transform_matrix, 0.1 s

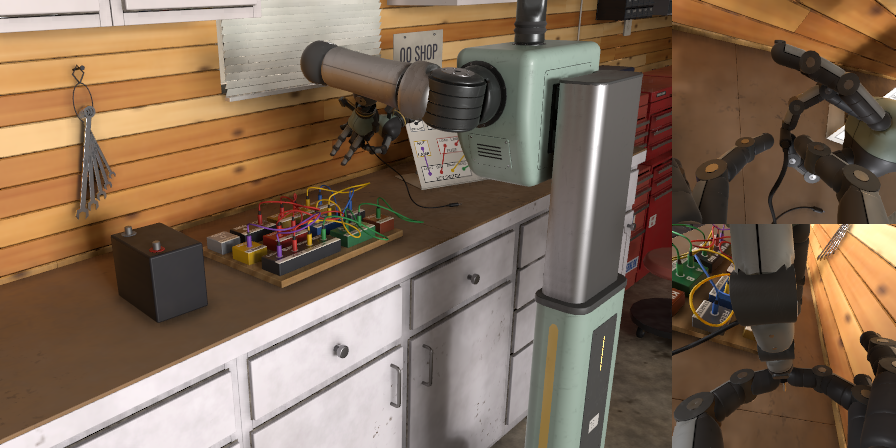R 693 -167 193, 17 89 -43, 85 9 52, 5, tips 0 -13 128, 23 78 145, 0 10 130, -23 78 145. L 677 -156 216, 50 -47 -73, -17 -88 45, 19, tips 0 19 145, 23 -102 129, 0 -18 147, -23 -101 130. Base. Camera -688 1305 658, 67 -66 -33, -71 -71 -2
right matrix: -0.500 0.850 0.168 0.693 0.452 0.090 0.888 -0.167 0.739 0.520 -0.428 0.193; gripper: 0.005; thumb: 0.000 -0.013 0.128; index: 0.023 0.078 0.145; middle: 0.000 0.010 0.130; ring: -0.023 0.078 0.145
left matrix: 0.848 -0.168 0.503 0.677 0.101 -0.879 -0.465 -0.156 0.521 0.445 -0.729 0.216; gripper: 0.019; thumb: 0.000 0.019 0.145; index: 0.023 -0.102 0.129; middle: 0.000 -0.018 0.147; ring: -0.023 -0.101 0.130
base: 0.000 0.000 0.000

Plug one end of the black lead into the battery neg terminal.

right matrix: -0.500 0.850 0.168 0.693 0.452 0.090 0.888 -0.167 0.739 0.519 -0.429 0.193; gripper: 0.000; thumb: 0.000 -0.006 0.125; middle: 0.000 -0.004 0.120; ring: -0.023 0.077 0.145
left matrix: 0.848 -0.168 0.503 0.677 0.101 -0.880 -0.465 -0.156 0.520 0.445 -0.729 0.216; gripper: 0.009; thumb: 0.000 0.014 0.145; middle: 0.000 -0.013 0.147; ring: -0.023 -0.103 0.130
